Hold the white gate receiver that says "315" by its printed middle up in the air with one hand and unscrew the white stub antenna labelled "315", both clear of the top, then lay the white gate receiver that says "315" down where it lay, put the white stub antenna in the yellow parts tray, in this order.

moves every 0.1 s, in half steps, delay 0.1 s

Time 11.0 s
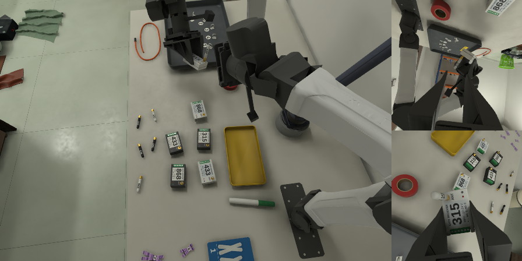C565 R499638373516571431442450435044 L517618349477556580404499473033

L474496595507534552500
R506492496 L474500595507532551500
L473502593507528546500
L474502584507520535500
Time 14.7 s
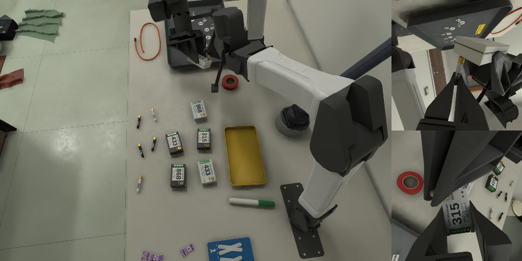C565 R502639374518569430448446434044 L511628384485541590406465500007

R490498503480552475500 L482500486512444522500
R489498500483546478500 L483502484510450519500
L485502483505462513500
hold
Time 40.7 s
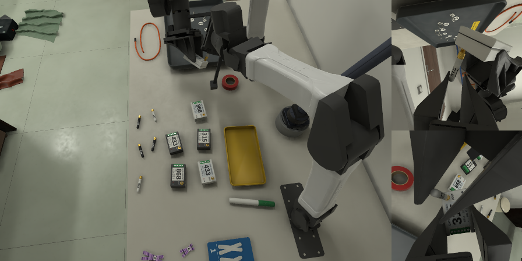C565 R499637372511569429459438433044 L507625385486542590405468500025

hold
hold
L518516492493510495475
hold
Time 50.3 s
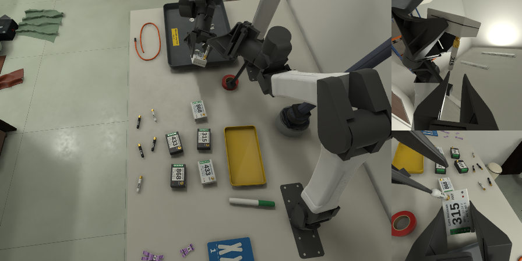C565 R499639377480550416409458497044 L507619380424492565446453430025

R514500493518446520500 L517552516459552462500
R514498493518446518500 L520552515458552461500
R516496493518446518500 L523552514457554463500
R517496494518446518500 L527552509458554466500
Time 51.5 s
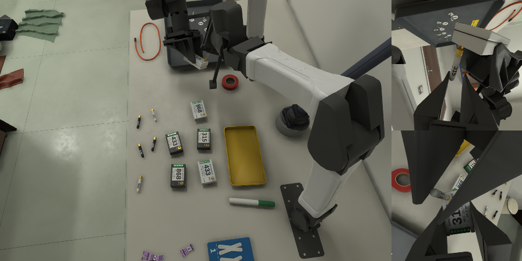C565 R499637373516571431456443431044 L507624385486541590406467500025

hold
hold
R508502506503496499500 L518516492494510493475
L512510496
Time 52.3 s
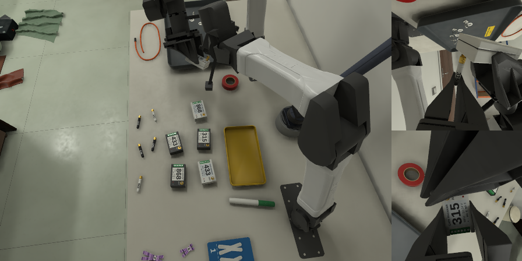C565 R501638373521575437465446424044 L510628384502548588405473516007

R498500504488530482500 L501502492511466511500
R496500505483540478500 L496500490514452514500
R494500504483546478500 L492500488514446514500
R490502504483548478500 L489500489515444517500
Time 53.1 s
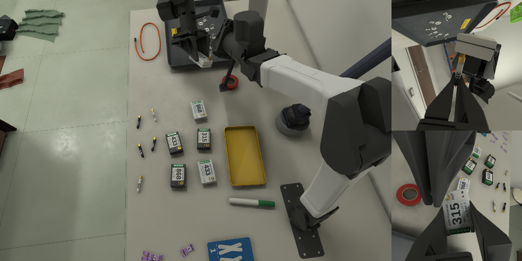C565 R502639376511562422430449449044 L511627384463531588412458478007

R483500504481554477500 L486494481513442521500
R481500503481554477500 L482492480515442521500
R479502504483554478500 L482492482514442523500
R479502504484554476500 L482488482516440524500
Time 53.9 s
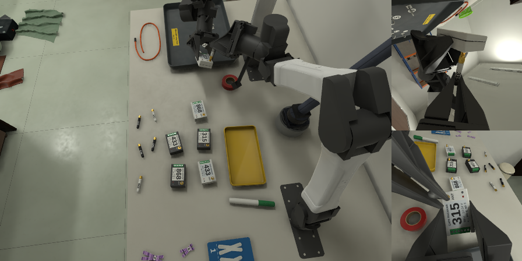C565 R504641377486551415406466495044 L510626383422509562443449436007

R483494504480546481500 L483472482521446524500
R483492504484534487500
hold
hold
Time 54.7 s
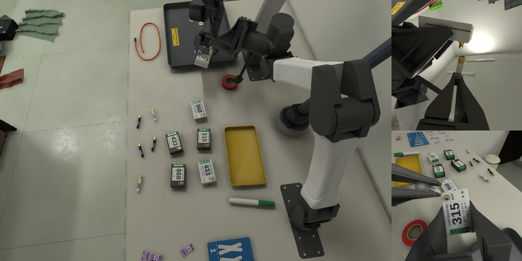C565 R502642378471547416405477520044 L508623382409495541467451419007

L541472469496500498500
L554474436488504493500
R493496491498498499500 L556488404477510486500
R483502478502492496500 L552512383468514478500
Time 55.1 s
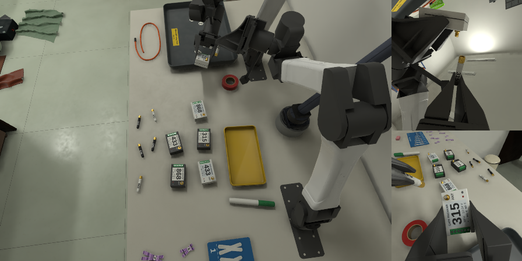C565 R502642377472547416405477520044 L514619377410496543465450421007

R469510459508484490500 L547536381461516469500
R454518442519476486500 L540556387458518461500
R441526433528472483500 L536570391456518454500
R436530430535470482500 L532582396454518449500
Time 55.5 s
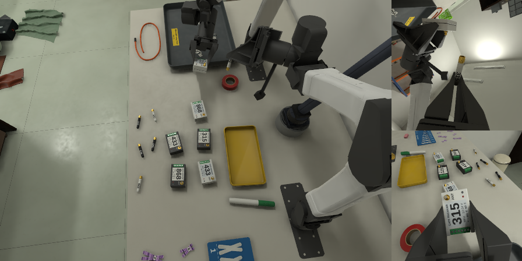C565 R499642371483550415402480508044 L520617360413511548454446429007

R433532432540470482500 L529588397454514444500
R435536432544470483500 L529588397457512441500
R439540432545470484500 L532586396458510438500
R446544431547470485500 L535578398463506437500
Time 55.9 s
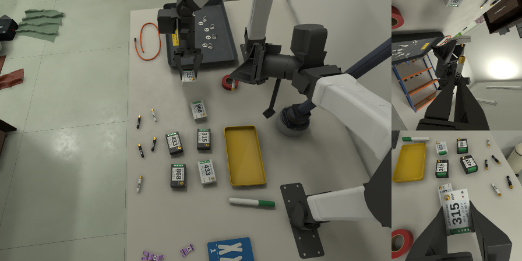C565 R489645359501564423402486486044 L522625347421537549439448441007

R448552431548470487500 L538570401466504434500
R447564433551470493500 L538568401468500435500
R451574441545474495500 L540564402473498435500
R458582450538480496500 L540562402475496434500
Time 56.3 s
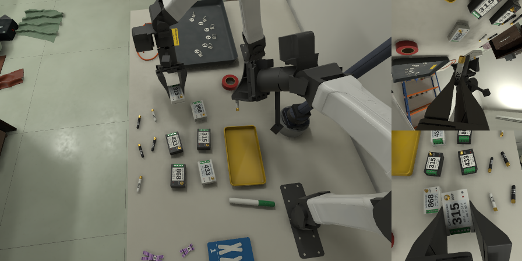C565 R479651346515578439406493468044 L524632335434562543426458447007

R469584464528488496500 L539560404477494434500
R480582475519494497500 L538556407480492433500
R487570484 L539558410482490434500
R487558490 L539558410483486435500
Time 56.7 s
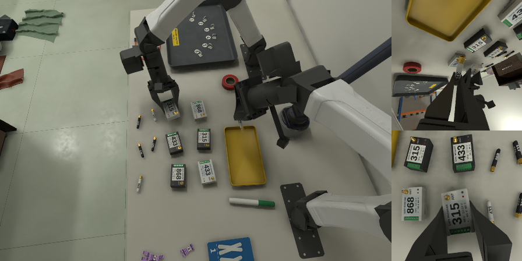C565 R475663340521584451409500460044 L525640321452581532420474446007

R485542494 L540562417484486437500
L541568426487486441500
L537560446490490451500
L531540467495494465500
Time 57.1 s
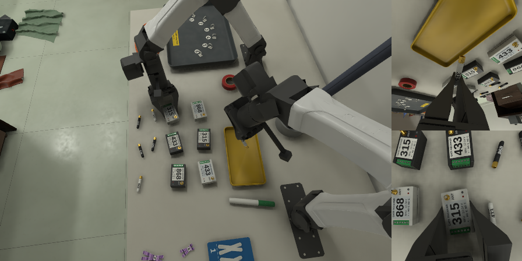C565 R475668339522584451408501460044 L528649309473593523421491440007

hold
hold
hold
R491516501505502504521
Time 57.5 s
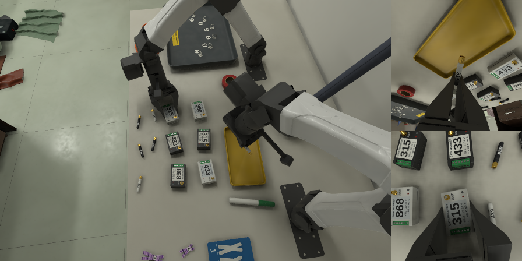C565 R475668339522584451408501460044 L530652307482596521421499438007

hold
hold
hold
R495498502 L505512498
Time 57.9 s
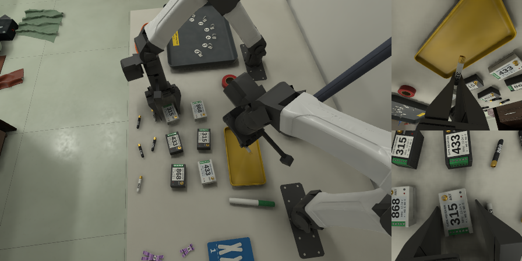C565 R474669339521585451408500460065 L530652307482596521421499438007

R497482503 L505530498
R496460505 L506548500500500496500
R498436510 L502560505
R500420515 L498562510
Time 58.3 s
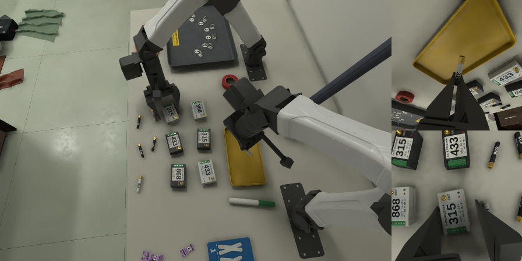C565 R473666339520585451408498460065 L532656305484597519421499438007

R503418525 L497558514
R507424531 L494550515
R509430532504498495500 L493540517
R513444527 L491528518
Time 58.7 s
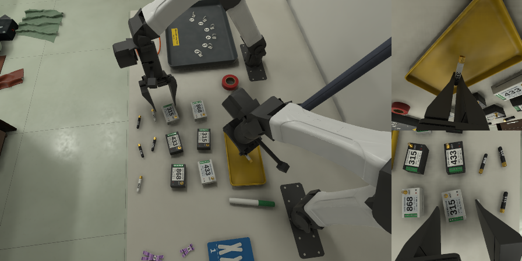C565 R471654341518585451408497462065 L532665305485597518421500438007

hold
R514480514
hold
R506496507
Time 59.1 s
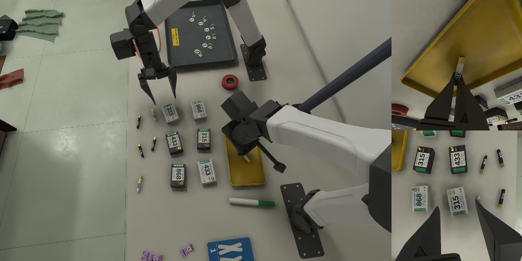C565 R472649343520585451408499461065 L531668306484597520421500438007

L500502504503498499519
hold
hold
L502502505503500499500
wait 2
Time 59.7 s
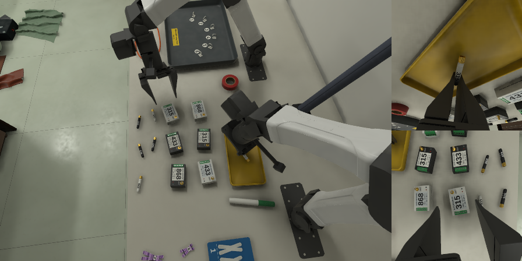C565 R472649344521585452408500461065 L531668306484597520421500438007

L500502504
hold
L501492503
L504472502
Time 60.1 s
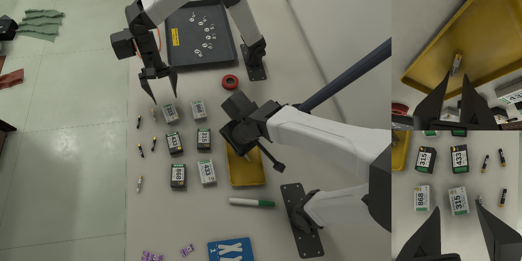C565 R472649344521585452408500461065 L531668306484597520421500438026

L509444495
L518414483
L528400468
L541400452
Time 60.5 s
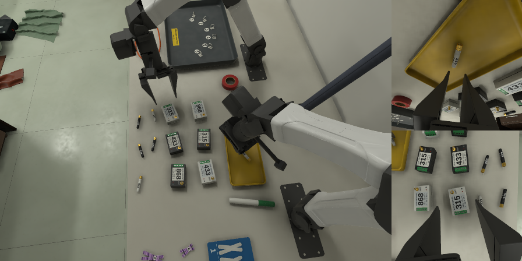C565 R472649344521585452408500461065 L530661308481595523421500438026

L549408442
L553420439
L548438446
hold
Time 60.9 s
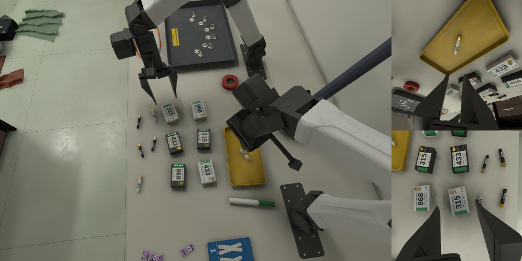C565 R472649344520585452408500461065 L534646303480595525421500438026

hold
hold
hold
hold
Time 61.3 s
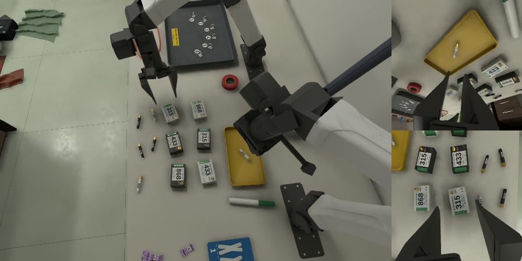C565 R472649344520585452408500461065 L537642299483596522421500439026

hold
hold
hold
hold
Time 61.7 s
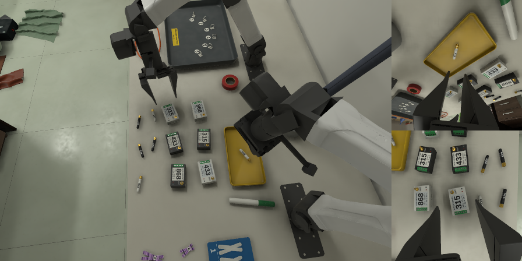C565 R472649344520585452408500461065 L538642298483596521421500439026

hold
hold
hold
hold
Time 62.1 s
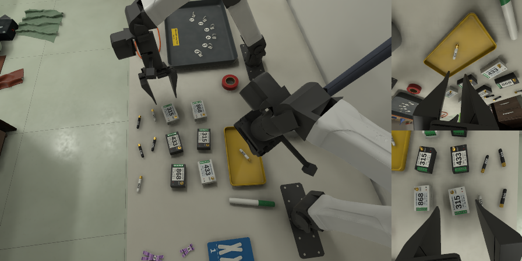C565 R472649344520585452408500461065 L538642298483596521421500439026

done
